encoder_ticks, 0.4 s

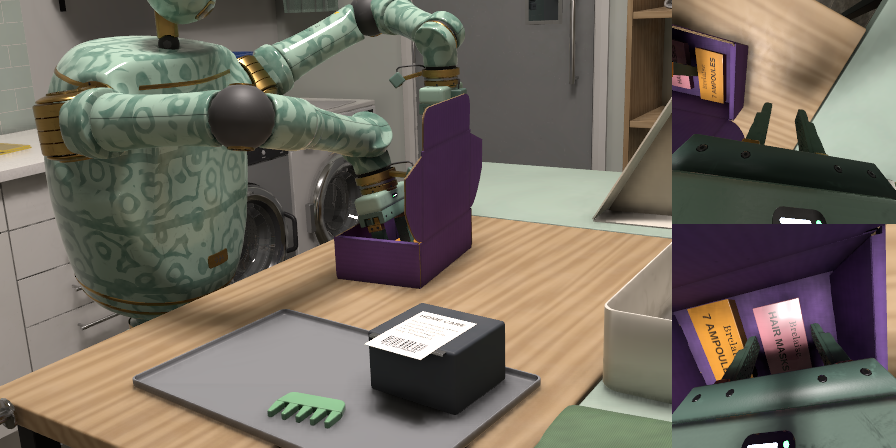R joints 105 3 -107 90 -127 88 65, 506 42 20, 27 -1 -96, -1 -100 1, 72. L joints 141 50 -128 104 -96 95 -165, 491 290 160, 0 -1 -100, -1 100 -1, 34. Torso joints 265. Base. Camera 1077 -1191 459, -47 84 -26, 88 47 -6
3243,2082,835,3068,601,3046,2787,72,3652,2620,586,3235,959,3123,174,34,265,0,0,2048

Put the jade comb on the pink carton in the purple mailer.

3337,2127,884,3128,668,3113,2743,72,3651,2619,587,3235,960,3123,175,34,266,0,0,2048
